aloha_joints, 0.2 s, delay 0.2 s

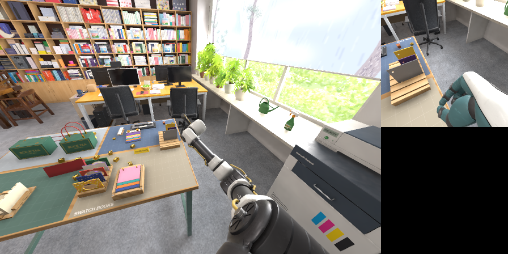R joints 22 41 87 22 -73 86, 555 -527 182, 50 32 -80, 27 -94 -20, 0, tips 15 38 122, 17 52 123, 6 44 73, -10 41 65, -21 39 59. Torso joints 428. Base. Head -46 32. Camera 56 -70 712, 59 -60 -54, -72 -70 0
[0.382, 0.714, 1.510, 0.390, -1.266, 1.506, 0.00, 0.015, 0.038, 0.122, 0.017, 0.052, 0.123, 0.006, 0.044, 0.073, -0.010, 0.041, 0.065, -0.021, 0.039, 0.059, 0.428, 0.000, 0.000, 0.000, -0.798, 0.564]

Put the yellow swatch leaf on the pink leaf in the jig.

[0.407, 0.757, 1.459, 0.290, -1.234, 1.254, 0.04, 0.015, 0.033, 0.124, 0.016, 0.061, 0.125, 0.006, 0.044, 0.074, -0.010, 0.040, 0.066, -0.021, 0.039, 0.060, 0.428, 0.000, 0.000, 0.000, -0.796, 0.564]
